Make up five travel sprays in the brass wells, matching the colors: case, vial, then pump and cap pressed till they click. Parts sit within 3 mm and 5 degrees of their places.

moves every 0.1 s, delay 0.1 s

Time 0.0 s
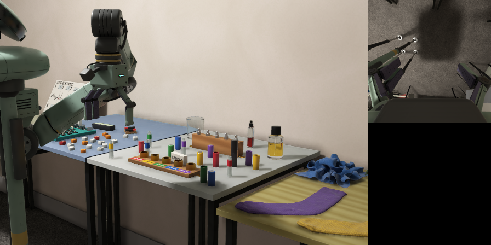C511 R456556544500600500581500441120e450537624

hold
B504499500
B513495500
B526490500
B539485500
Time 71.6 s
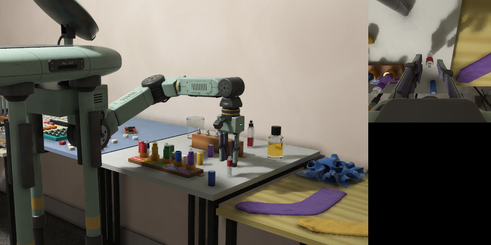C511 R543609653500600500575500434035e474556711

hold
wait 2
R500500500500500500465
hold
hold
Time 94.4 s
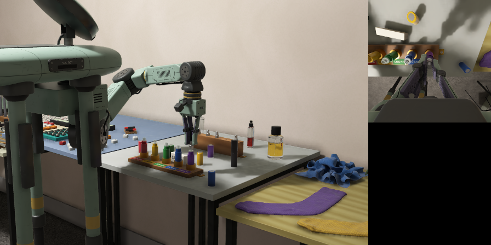C511 R509595663500600500575500434011e445551724

hold
R500500500
R500496500
R500495500
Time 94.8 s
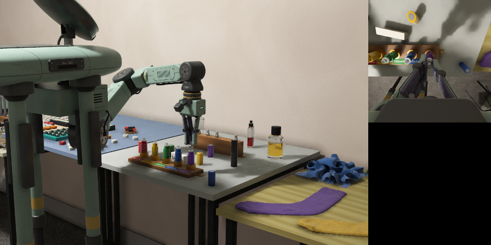C511 R509595663500600500575500434011e445551724

R500497500
hold
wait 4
R500501500
R500503500501500499500
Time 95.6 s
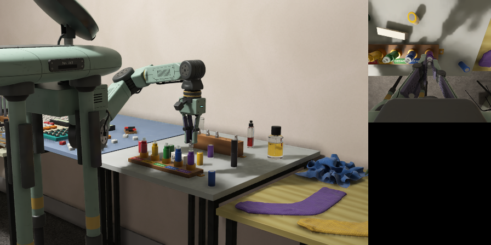C511 R510594663500600500575500434011e445550724

R500505500
R500506500
hold
hold
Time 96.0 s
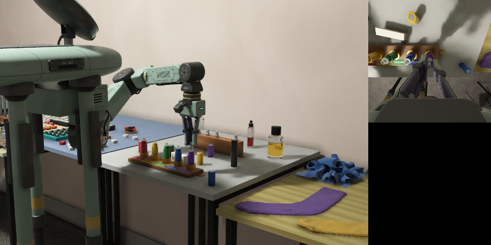C511 R509596663501600501575500434011e445551724

hold
R500504500
R500509500499500501500
R500513501
R500517501
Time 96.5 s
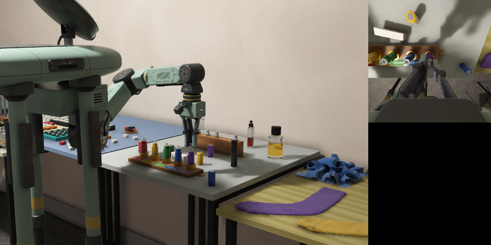C511 R510597663501600501575500434011e445552724

R500518501
hold
hold
R500508501
R500500501
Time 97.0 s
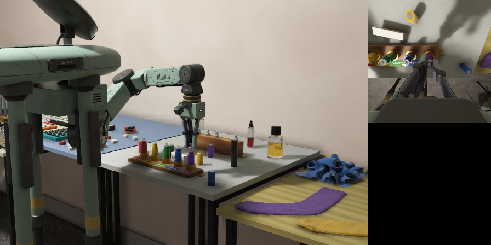C511 R509597663501600500575499434011e445552725

R500498500
hold
hold
hold
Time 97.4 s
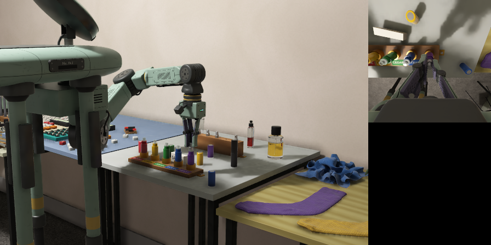C511 R509597663500600500575500434011e445552724

R500500501500500500518
hold
R500500500
hold
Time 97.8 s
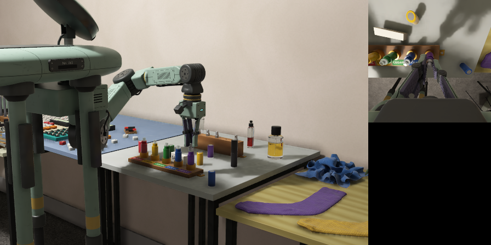C511 R509597663500600500575500434017e445552725

hold
hold
R500499500
R500491500
R502483503
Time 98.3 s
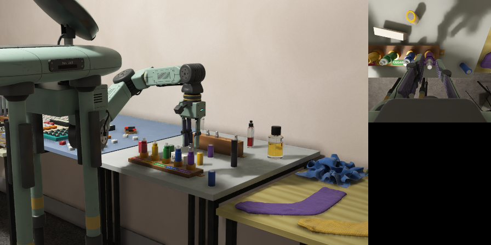C511 R509597663500600500575500434029e445552724

R510482513
R519486525
R527492535
R531495541
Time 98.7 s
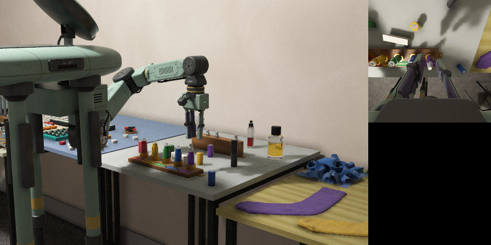C511 R514590669500600500575500434029e445550724

R533498544e507504499
R535499545
R535500545
R534501544
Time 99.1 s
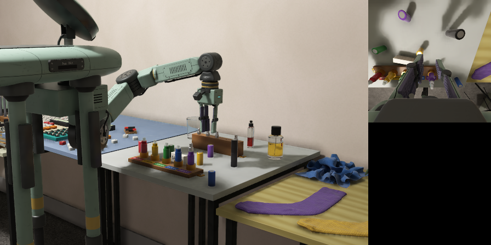C511 R528588688500600500575500434029e449553724

R534502545
R535503545
R535505545
R534506543
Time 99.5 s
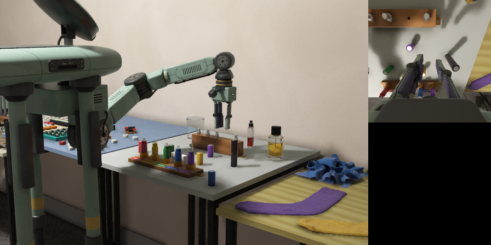C511 R542589707499600499575500434029e457555721

R530509539
R526513533
R516515519
R507514507
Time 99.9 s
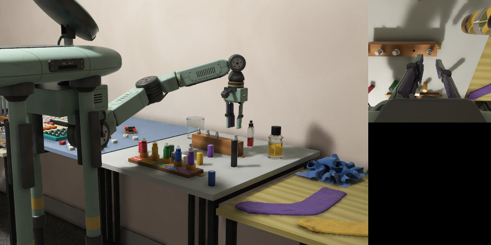C511 R554593724499600499575500434029e469558716

R501509501
hold
hold
R501500500
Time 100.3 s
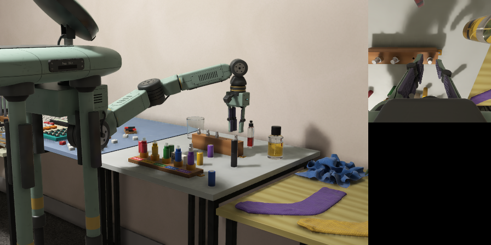C511 R556597726500600500575500434029e470560716

hold
hold
hold
R500507500
R500513500
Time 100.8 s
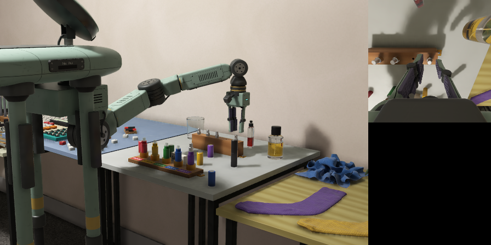C511 R556597726500600500575500434029e470560716

R500515500
R500513500
R500507500
hold
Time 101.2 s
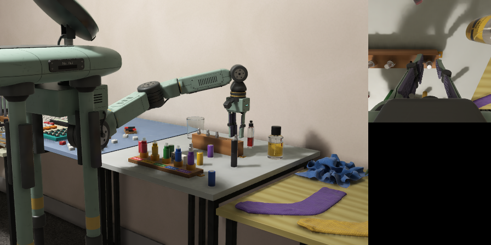C511 R556603726500600500575500434029e469563717

R499500500
hold
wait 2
R500500500500500500471
hold
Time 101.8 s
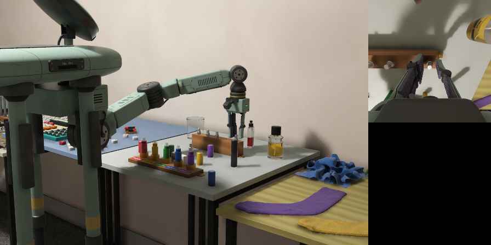C511 R556603726500600500575500434029e468563718

hold
hold
hold
hold
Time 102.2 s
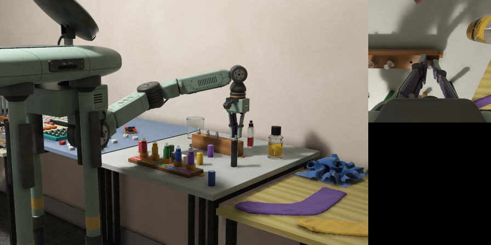C511 R556603726500600500575500434012e468563718

hold
hold
R500496500
R500487500
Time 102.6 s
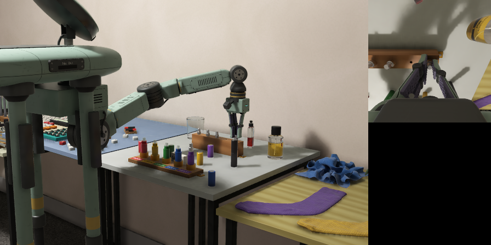C511 R556603726500600500575500434011e468563718

R501475500
R501465500
R496464496
R490471491
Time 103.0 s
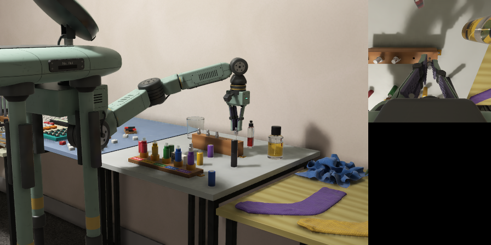C511 R556593726500600500575500434011e470558715

R480478484
R470483475
R464487469
R461489465
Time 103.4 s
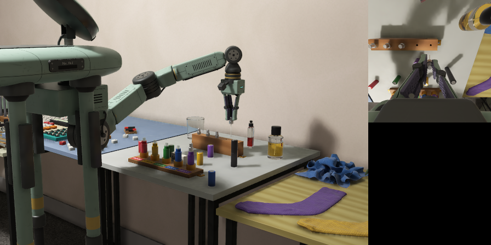C511 R548583719501600501575500434011e463553717

R461490465
R461492465
R461493465
R460493465
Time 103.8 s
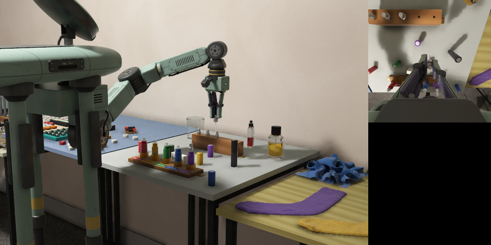C511 R532578704501600501575500434011e449549722

R460493465
R460494464
R461496465
R460497465e479493501
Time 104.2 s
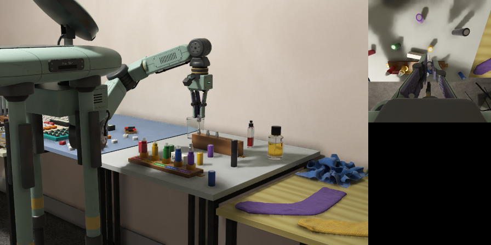C511 R515575689501600501575500434011e438547724

R465501469e482494500
R472506475e486498501
R481510483
R492511493
